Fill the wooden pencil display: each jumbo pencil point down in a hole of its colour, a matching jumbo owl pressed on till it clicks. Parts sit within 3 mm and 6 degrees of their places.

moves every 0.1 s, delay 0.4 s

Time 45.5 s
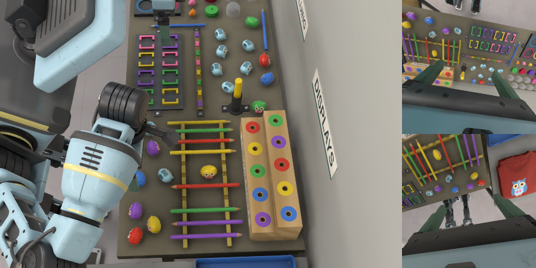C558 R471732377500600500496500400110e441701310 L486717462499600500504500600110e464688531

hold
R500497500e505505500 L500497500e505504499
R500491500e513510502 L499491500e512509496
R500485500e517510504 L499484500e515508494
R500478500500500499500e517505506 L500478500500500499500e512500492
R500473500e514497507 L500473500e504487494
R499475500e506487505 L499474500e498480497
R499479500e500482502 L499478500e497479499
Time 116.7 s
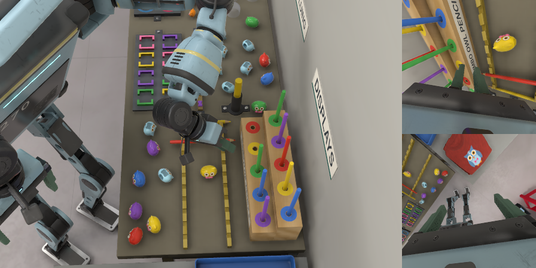C558 R428705338500600500443500418110e374686296 L523779415563577502428557540021e514707478

L483502533470457503500e489513537
L484503532471457503500e488511536
L485507530471456504500e486511534
L486511528473457504500e485510531
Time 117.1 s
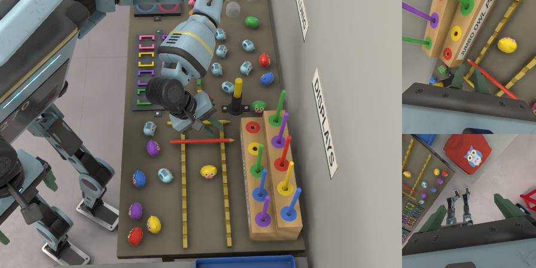C558 R428705338500600500443500418110e374686296 L515780430558582502425554462021e512715495

L490515519478464503500
L493517510484473502500
L497511504492485501500
hold
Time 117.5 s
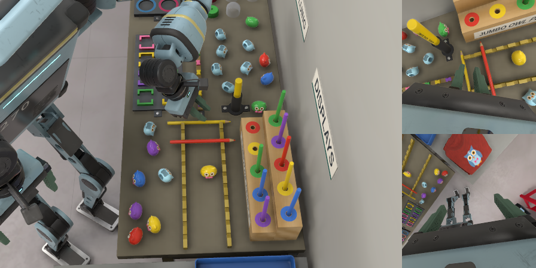C558 R428705338500600500443500418110e374686296 L508782442553585502462526411021e507720512

hold
L500500499500500500500
hold
L500502500
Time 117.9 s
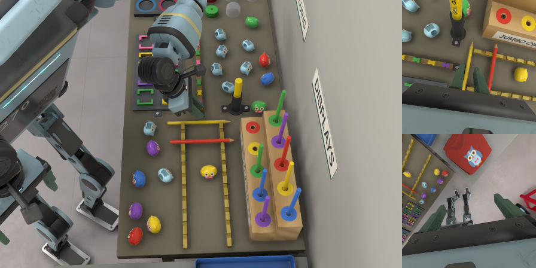C558 R428705338500600500443500418110e374686296 L505788448550587502503501400021e503724518

L500513500
L500524500
L500527500
L500524500
L500515500
L500506500500500500486
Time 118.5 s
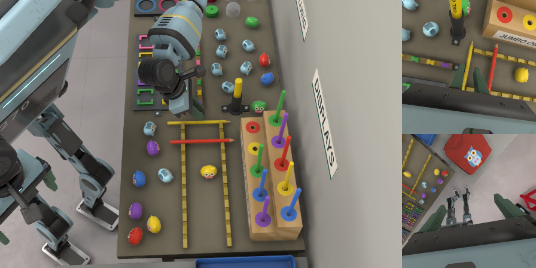C558 R428705338500600500443500418110e374686296 L505790448550587502503501400021e503725517

hold
hold
hold
L500498500e502496500
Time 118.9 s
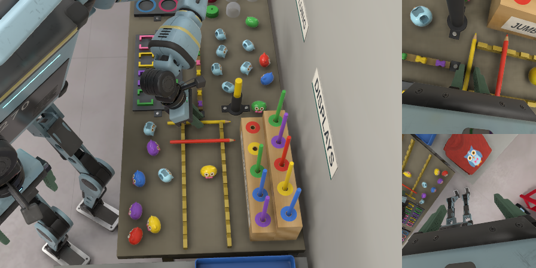C558 R428705338500600500443500418110e374686296 L505800448550587502503501400021e502730516

L500487500e502491501
L501476500501503500500e501488503
L502470499510517497500e504486500
L505470497521532494500e507486493
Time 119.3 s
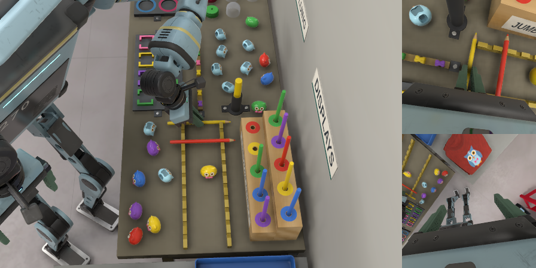C558 R428705338500600500443500418110e374686296 L505800448550587502503501400009e502730516

L509471493526539493500e509483488
L513473489528540493500
L517477486529539493500
L519480484530537493500
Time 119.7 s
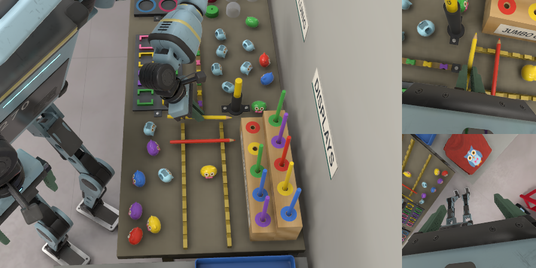C558 R428705338500600500443500418110e374686296 L505793448551586502497504400009e503725517

L521482483532536492500
L521483482533536492500e509481477
L521483482533535493500e507478478
L521483482534533494500e506477478
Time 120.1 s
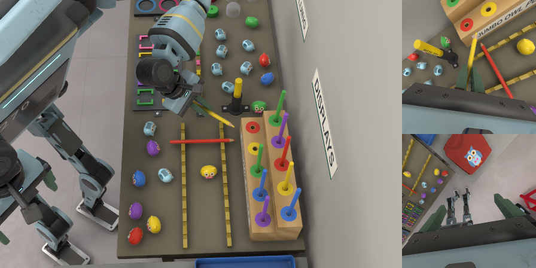C558 R428705338500600500443500418110e374686296 L510781444560580502447542427009e507718511

L520484482536532494500e506476478
L521484482537532493500e504475477
L522485481537531493500
L522487480538529493500
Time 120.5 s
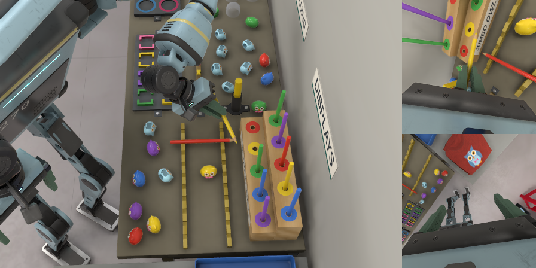C558 R428705338500600500443500418110e374686296 L519773437570571503429570492009e511710501

L522491480539528493500
L522493481539526494500
L518495484533521495500
L513497488524514496500e497485479
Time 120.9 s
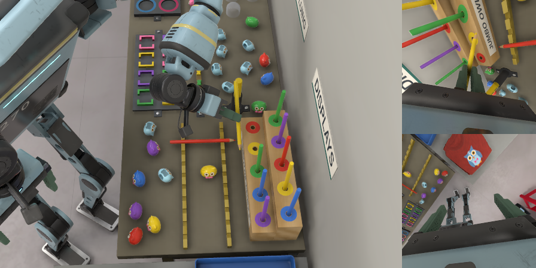C558 R428705338500600500443500418110e374686296 L529766429578562503449561561009e513699491

L506499494512507498500
hold
L500501500500501500500
hold
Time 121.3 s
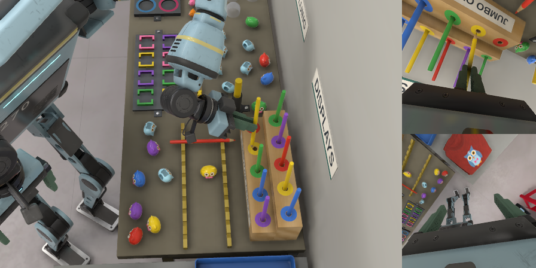C558 R428705338500600500443500418110e374686296 L540762419585552503490510599009e512691479

hold
L500509500
L500519501
L500526501
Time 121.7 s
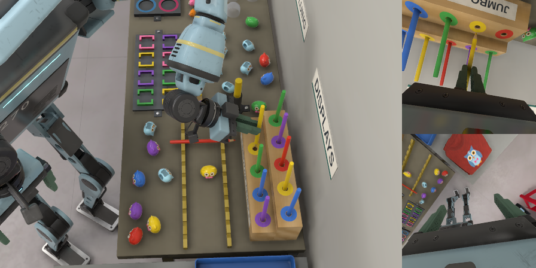C558 R428705338500600500443500418110e374686296 L541762418587550503497500600009e512689476

L500528500
L499526500
L500521500
L500512500
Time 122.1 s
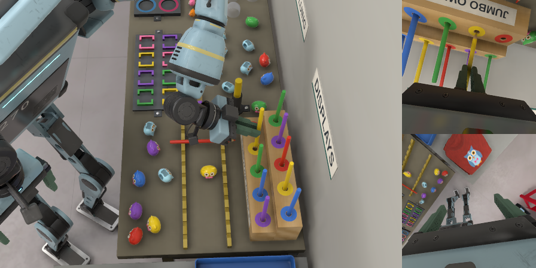C558 R428705338500600500443500418110e374686296 L541764418587550503497500600009e512691475

L500505500500500501512
hold
hold
hold
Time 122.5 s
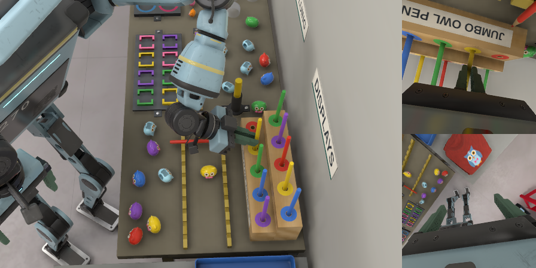C558 R428705338500600500443500418110e374686296 L541777418587550503497500600009e513699471

L498500500
L490500500495497500500
L481500499487492501500
L479501500474484502500
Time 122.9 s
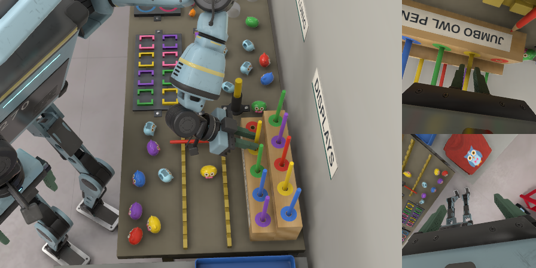C558 R428705338500600500443500418110e374686296 L541778418586550503497500600021e513699471

L479503501462476502500
L481504503457473503500
L482505505456472503500
L482506506457471503500e499525516
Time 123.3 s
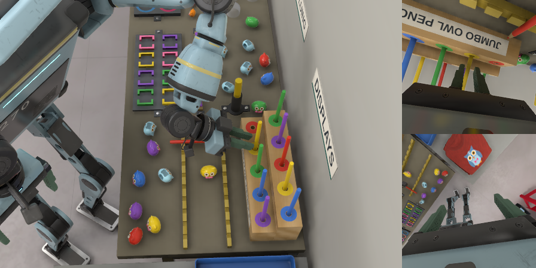C558 R428705338500600500443500418110e374686296 L537778418586551503491509599021e513701471

L483508507458470503500
L484509508458469503500
L484509510458468503500
L485509510459467502500
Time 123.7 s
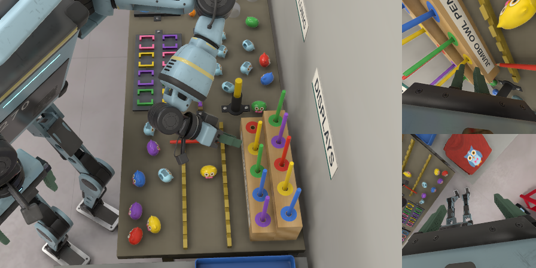C558 R428705338500600500443500418110e374686296 L528780419582556503456561565021e514713478

L485510509459467503500
L485510509460467503500e491525516
L485509510461466503500e490523514
L484509510461465503500e489521513
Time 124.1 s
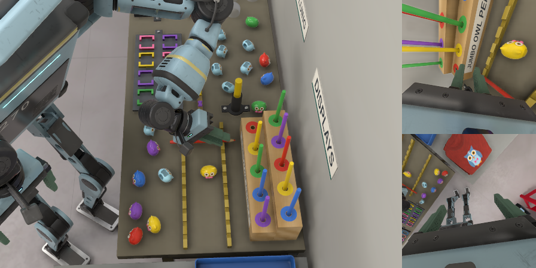C558 R428705338500600500443500418110e374686296 L520783423578562503438578491021e512725485

L485509509463465503500e492514510
L488507507469471502500e495508506
L491506506477478501500e497504504
L495503503488488501500
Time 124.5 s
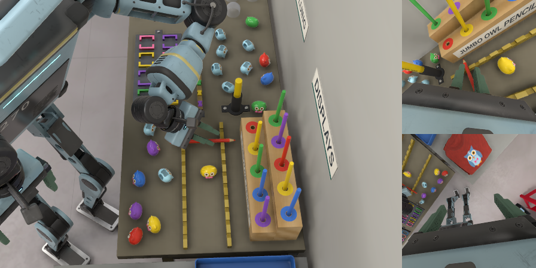C558 R428705338500600500443500418110e374686296 L514787427574567503460548422021e508737492

hold
hold
L500501500500500500500
hold
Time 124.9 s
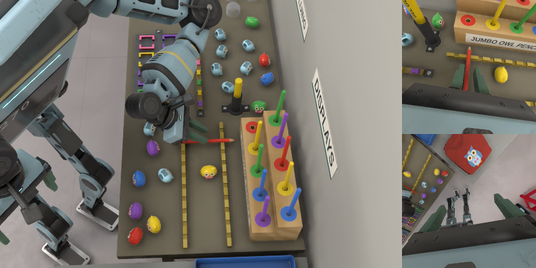C558 R428705338500600500443500418110e374686296 L509790430571570503496508400021e505741496

L500501500
L500508500e502497497
L500515500e504494494
L500517500e504494493
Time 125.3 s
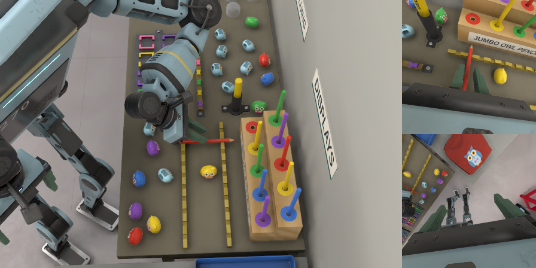C558 R428705338500600500443500418110e374686296 L508791430571571503503501400021e505741496

L500515500e503496493
L500509500e503496494
L500504500500500500486e503496496
Le502497498
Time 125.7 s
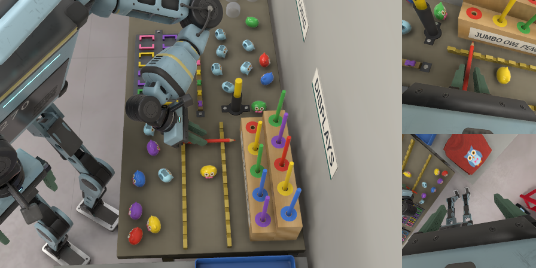C558 R428705338500600500443500418110e374686296 L508795431571571503503501400021e505740495

hold
hold
L499498500501501500500
L500490500506505501500e505488496
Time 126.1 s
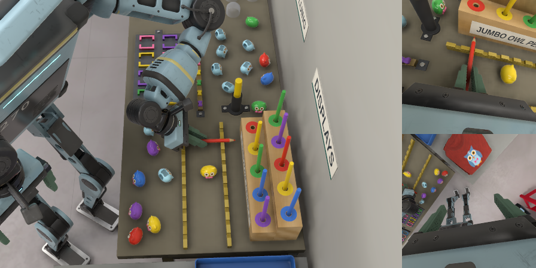C558 R428705338500600500443500418110e374686296 L508799430571571503503501400010e507738492

L501480500512512501500e508478495
L503474500522523501500e509471495
L506472501532532501500e510466496
L510472502536536501500e508463498
L513474502537536501500e507461501
